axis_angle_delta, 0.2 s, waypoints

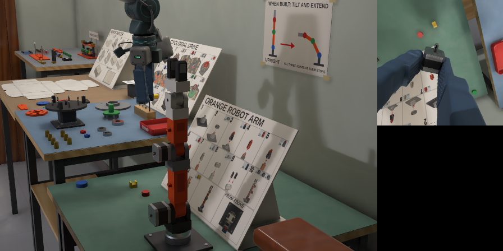R 689 86 272, 5 3 -100, 64 76 5, 27. Base. Camera 192 -1162 567, 43 86 -27, 89 -45 0

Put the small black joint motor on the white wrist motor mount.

position: -1.8 -4.5 3.0; rotation: -0.03 0.08 -1.00 17.2; gripper: 0.0
